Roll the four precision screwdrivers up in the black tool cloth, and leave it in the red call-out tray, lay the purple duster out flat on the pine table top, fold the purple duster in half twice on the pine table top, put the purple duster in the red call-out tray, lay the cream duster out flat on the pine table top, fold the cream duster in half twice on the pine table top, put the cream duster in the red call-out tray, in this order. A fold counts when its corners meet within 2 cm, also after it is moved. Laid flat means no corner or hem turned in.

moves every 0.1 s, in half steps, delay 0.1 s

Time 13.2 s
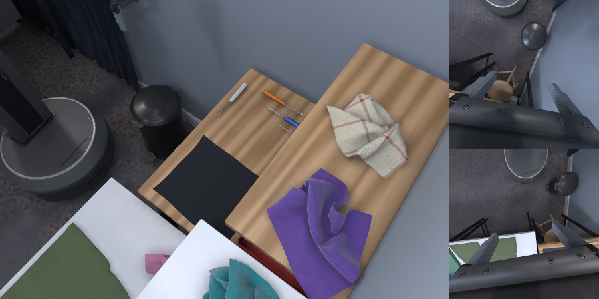C562 R342669402500600500555500583110e268594409 L427713482500600500555500583110e398633537

hold
B501500496
B505500484
B510500469
R500502494 L501500494 B515499454
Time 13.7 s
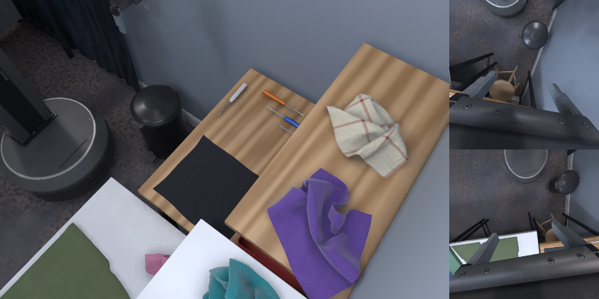C562 R340668398500600500559500581110e267594407 L428713475500600500559500581110e402633530

L500502492 B519499443
L500500492 B522499436
B523499431
B523498429
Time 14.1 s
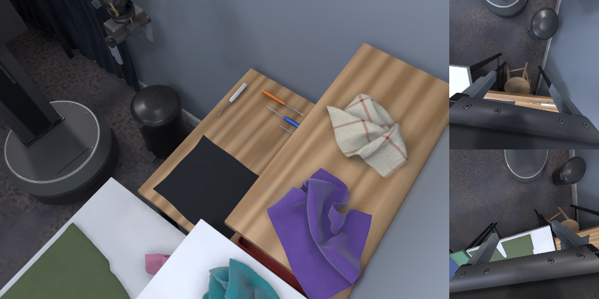C562 R328669379500600500573500568110e258594404 L430713438500600500573500568110e414633497

B523498431
R496500499 B521499438
R498500500 L498500500 B518499448
B513499459
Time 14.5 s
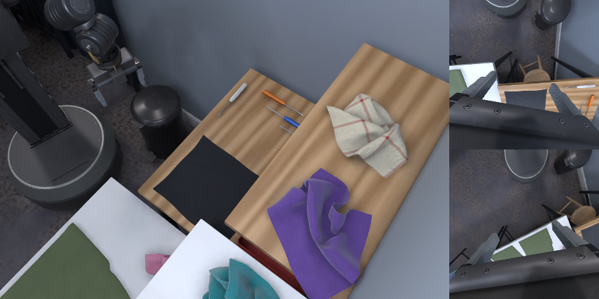C562 R315669365500600500584500554110e251594402 L425713405500600500584500555110e420633470

L500498506 B509499472
R500498506 B504500489
R503498505 L502498507 B508500506
B521500521
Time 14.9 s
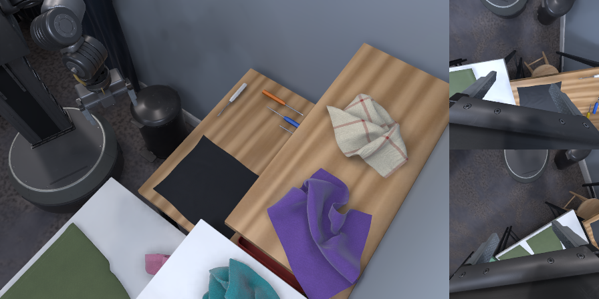C562 R309669360501600500587499549110e248594400 L422713393500600500587500549110e422633455

B538501535
R511506488 L508508492 B549502546
B553502549
L504504501 B551502546
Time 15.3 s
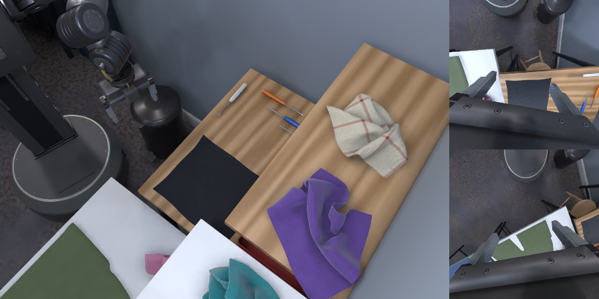C562 R335669347500600500581500559110e267594380 L442714394500600500580500559110e433633456

B543501540
B529501528
B513500513
R489498503 L494494500 B503500503
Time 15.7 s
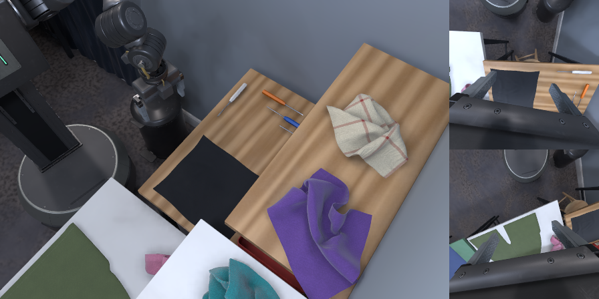C562 R353669341500600500575500566110e282594368 L456714398500600500575500566110e441633457

hold
B501500500
L500502498 B503500502
R507502496 B505500503
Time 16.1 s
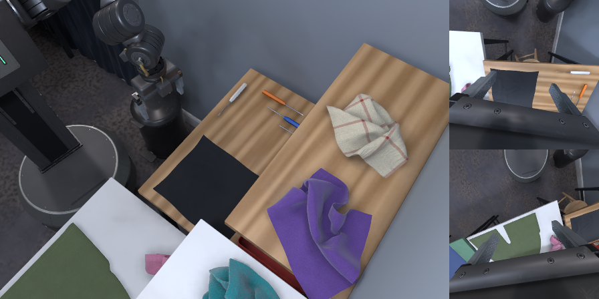C562 R351669342501600500575500566110e283594367 L455713398500600500575500567110e441633458

B505500504
B506500506
B507500507
B507500507
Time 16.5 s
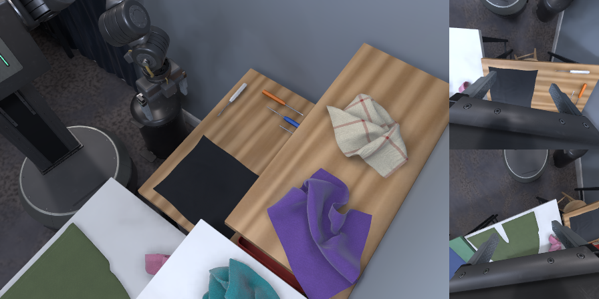C562 R355669340500600500574500567110e285594365 L457713398500600500574500568110e442633458

B507500507
B509500508
B510500509
B510500509
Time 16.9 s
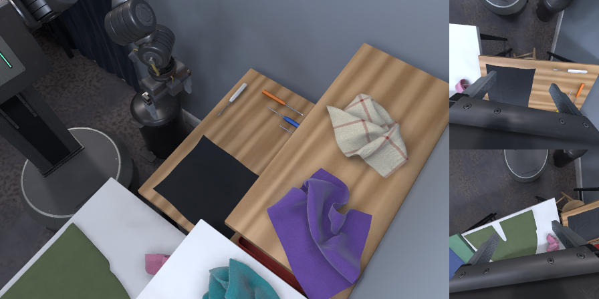C562 R361669339500600500572500569110e291594361 L461713399500600500572500569110e445633458

B509500509
B510500509
B511500510
B511500510
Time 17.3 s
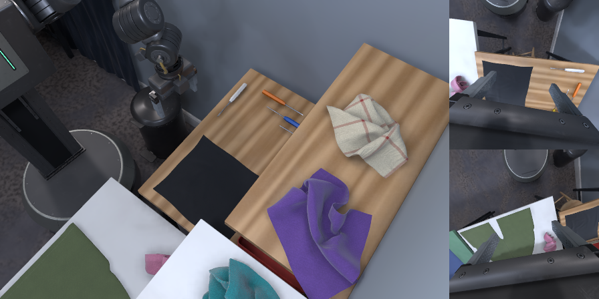C562 R366669337500600500571500571110e294594359 L465713400500600500570500571110e447633459

B511500510
B511500510
B510500510
B510500510
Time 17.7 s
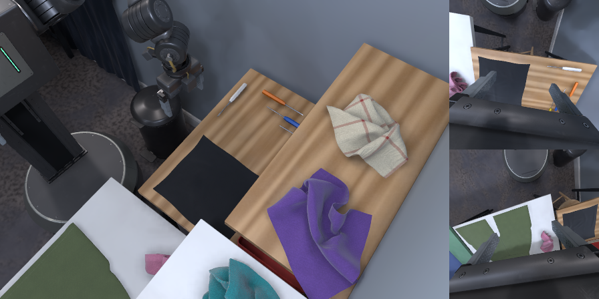C562 R373669335500600500568500573110e302594354 L470713402500600500568500574110e450633460

B510500509
B510500509
R500500500 B510500509
B509500509
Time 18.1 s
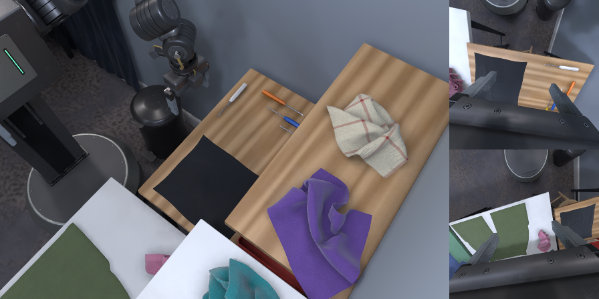C562 R379669334500600500566500575110e307594351 L474713403500600500566500575110e453633461

B508500508
B508500507
B508500506
B507500506
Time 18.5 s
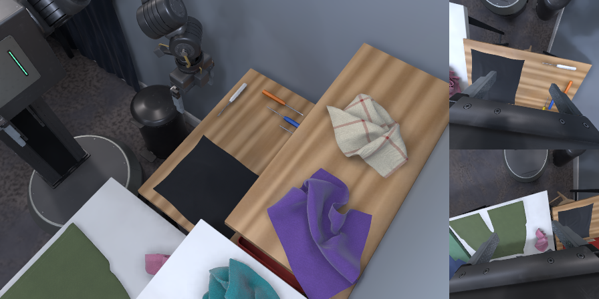C562 R384669333500600500564500577110e311594348 L477713404500600500564500577110e455633461

B506500505
B505500504
B504500504
hold
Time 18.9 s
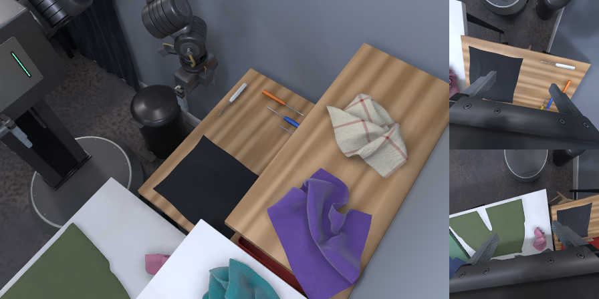C562 R387669333500600500563500577110e314594347 L479713405500600500563500578110e456633462

B502500502
hold
hold
hold
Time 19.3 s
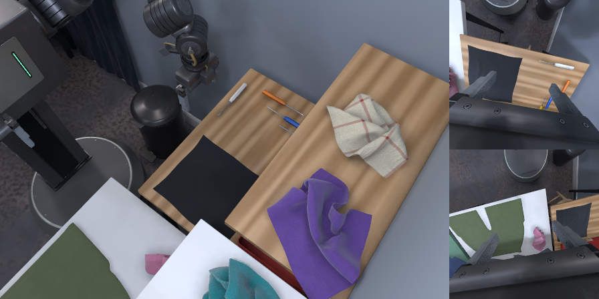C562 R388669333500600500563500578110e315594347 L480713405500600500563500578110e456633462

hold
hold
hold
hold
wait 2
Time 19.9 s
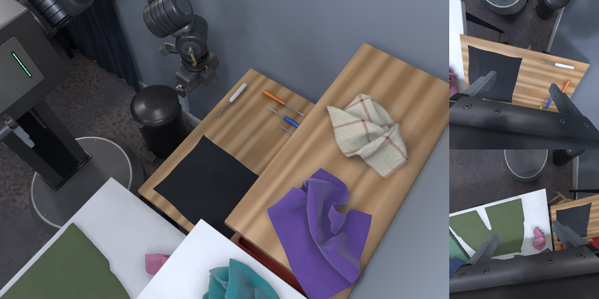C562 R388669333500600500563500578110e315594347 L480713405500600500563500578110e456633462

hold
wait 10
B507500492
B522500477
B537499462
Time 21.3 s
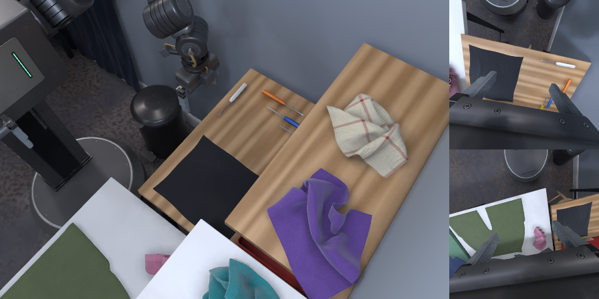C562 R387668331501600500564500577110e316594345 L481712401500600499564500577110e459633457

R507506489 L507506489 B548498447
B547498451
B537499464
B521499479
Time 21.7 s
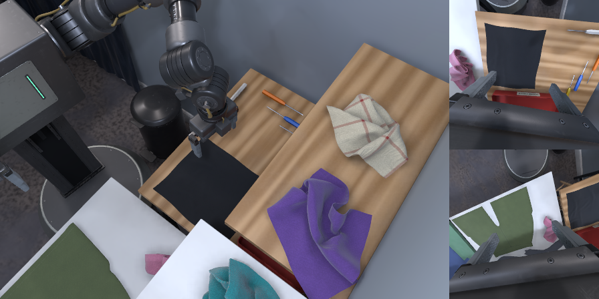C562 R389670305500600501575499566110e319594333 L492714362499600501575500567110e477634424

hold
R487490526 L488490524
hold
hold
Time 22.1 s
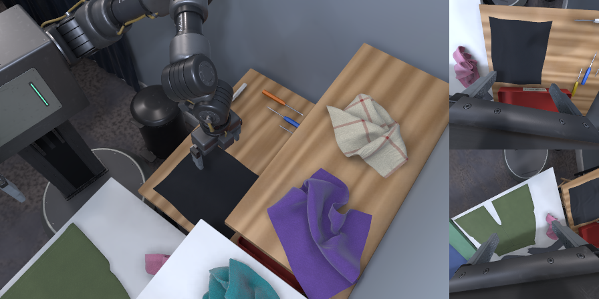C562 R387668308501600499575500566110e318594333 L490712363500600499575500566110e478633422

hold
hold
hold
hold
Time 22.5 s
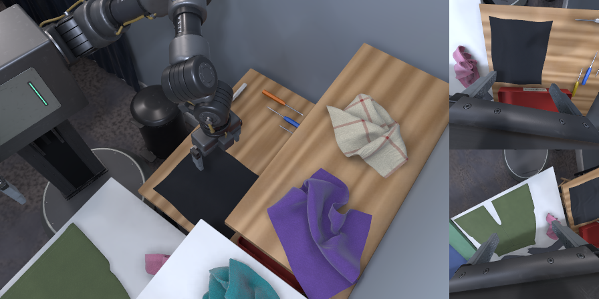C562 R389670305500600501576500565110e319594332 L492714360500600500575500566110e478634421

hold
hold
hold
B500500504
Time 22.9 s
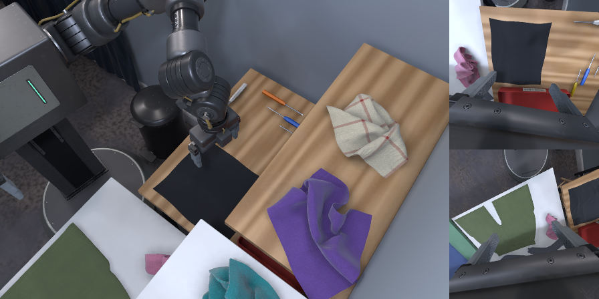C562 R388669306500600500576500566110e319594332 L491713361500600500575500566110e478633422

R500498502 B500500516
B500500533
R501498504 L500498506 B500500548
R505500503 B500500559
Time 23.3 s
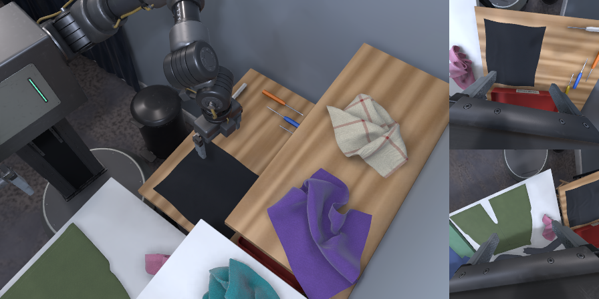C562 R396669311501600500569499572110e325594331 L494713375500600500569500572110e476633434

L503502503 B500500565
B500500568
B500500564
L498498501 B500500557
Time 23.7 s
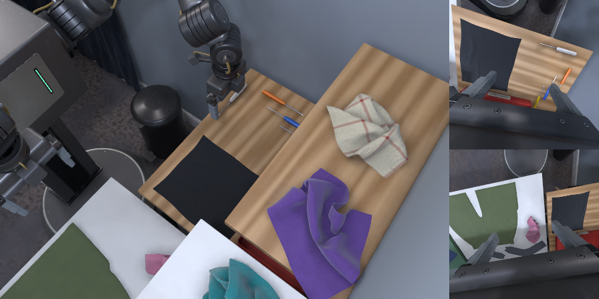C562 R415669324500600500554500584110e342594330 L499713407500600500554500584110e469633460

B501500545
L499500498 B501500529
L500500494 B500500513
R497500495 L500498492
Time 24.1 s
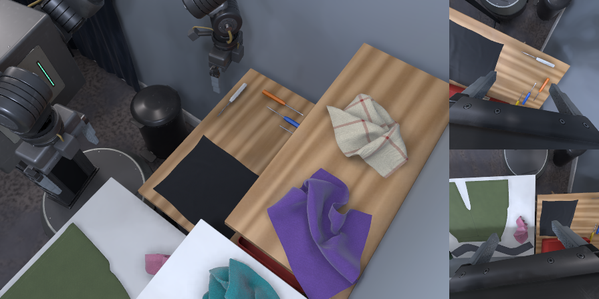C562 R424669332500600500545500589110e349594330 L498713422500600500545500589110e463634473

hold
hold
hold
hold
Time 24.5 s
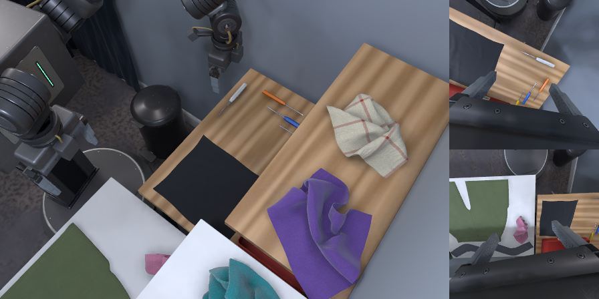C562 R423669331500600500546500589110e349594330 L498713421500600500545500589110e463633472

R500496500 L500496500
R498484500e500484500 L498484500e500484500
R498468500e500466500 L498466500e500466500
R500452500e500454500 L500450500e500454500
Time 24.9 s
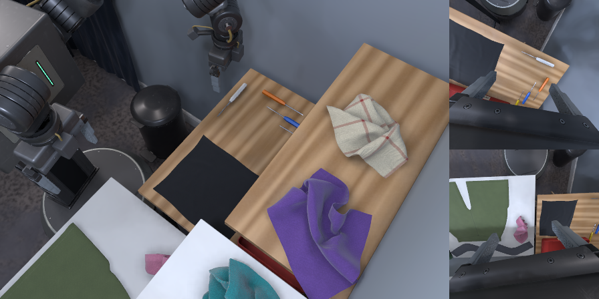C562 R423665331500600500546500589110e349591330 L498710421500600500545500589110e463630472

R500444500e499454504 L500444500e498450500
R500448500e499456504 L500448500e498452500
R500454500e500456502 L500454500e498454500
R500456500e500456500 L500458500e500456500
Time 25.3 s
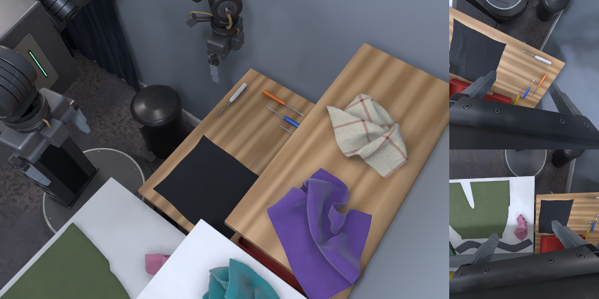C562 R423655332500600500546500589110e349582331 L498699421500600500545500589110e463620472

R500464500e501456496 L500464500e502460500
R500478500e503468495 L498478500e504472501
R500494500
hold
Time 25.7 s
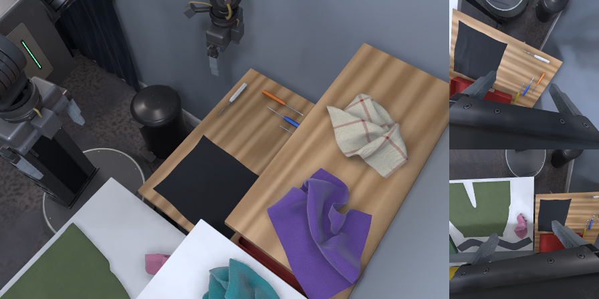C562 R423650332500600500546500589110e349575330 L498694421500600500545500589110e463614472

hold
hold
L500498500
L500504502500504500495
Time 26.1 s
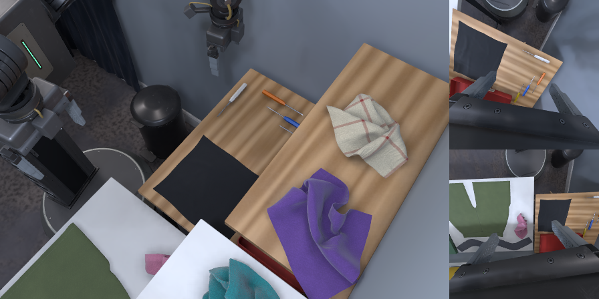C562 R423650332500600500546500589110e349576330 L498694421500600500545500589110e463615472

L502520507500518500500
L505536514500532500493
L506542518500538500500
L504542517500538500495
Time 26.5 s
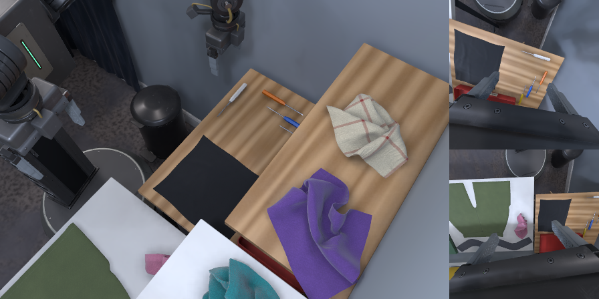C562 R423650331500600500546500589110e349576330 L499700423500600500561500579099e465618474

L504542517500538500500
L504542516500538500495
L504542516500538500500
L504542516500538500494
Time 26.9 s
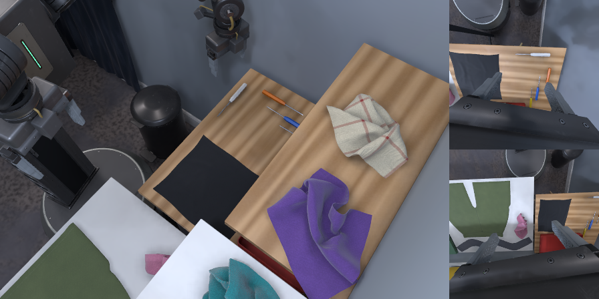C562 R423650332500600500546500589110e349576330 L500708426500600500578500563089e466621476

L504542517500538500500
L504542516500536500495e512532517
L504542516500536500500e515540520
L504542516500538500494e515544520
